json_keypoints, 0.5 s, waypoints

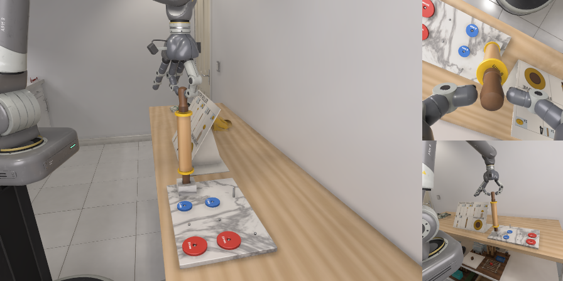R 542 85 350, 0 1 -100, -61 79 0, 35, tips 0 -31 158, 30 125 156, 0 28 160, -30 124 158. Camera 649 -740 516, -2 93 -35, 100 2 0
{"arm": {"points": [542.1, 83.9, 469.6, 559.1, 62.7, 349.6, 525.8, 106.4, 349.7], "thumb": [0.0, -30.7, 157.5], "index": [30.3, 125.3, 156.4], "middle": [0.0, 27.5, 160.4], "ring": [-30.3, 123.9, 157.8]}}

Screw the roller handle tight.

{"arm": {"points": [541.8, 83.8, 470.2, 567.3, 73.6, 350.3, 516.6, 94.1, 350.2], "thumb": [0.0, -30.6, 157.6], "index": [30.3, 125.9, 156.6], "middle": [0.0, 27.6, 160.3], "ring": [-30.3, 125.3, 156.5]}}
